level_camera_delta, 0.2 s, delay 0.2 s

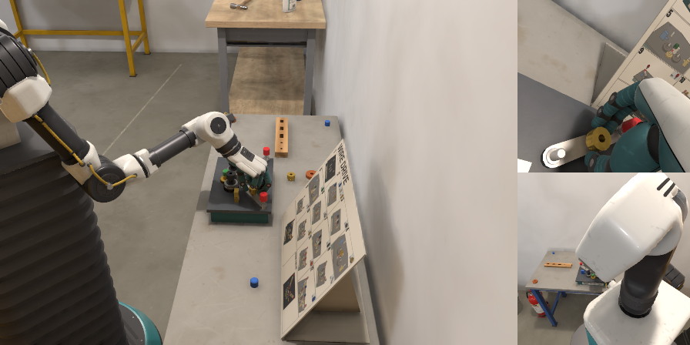R -17 808 1092, 0 100 1, 98 0 -22, 25, tips 15 25 124, 24 65 126, 6 65 125, -10 43 56, -22 42 51. Base. Camera 1696, 0 57 82, 100 0 0

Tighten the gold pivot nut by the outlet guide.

R500499498500396500504t500500500i500505499m500504500r500497508l501497507 B500500500
